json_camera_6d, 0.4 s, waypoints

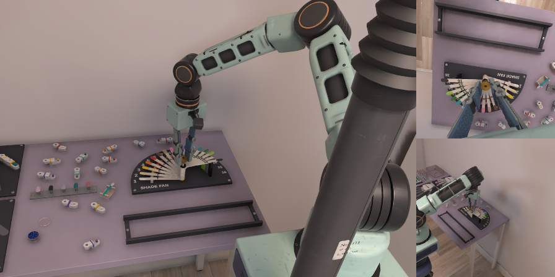R -72 51 1187, -9 81 58, -78 31 -55, 23. Base. Camera 1626, 9 -81 -58
{"arm": {"position": [-0.072, 0.051, 1.187], "rotation": [0.622, 0.500, -0.602, -0.777, 0.305, -0.550], "gripper": 0.023}, "base": [0.000, 0.000, 0.000]}

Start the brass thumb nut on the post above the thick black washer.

{"arm": {"position": [-0.072, 0.053, 1.188], "rotation": [0.621, 0.501, -0.602, -0.778, 0.306, -0.549], "gripper": 0.016}, "base": [0.000, 0.000, 0.000]}
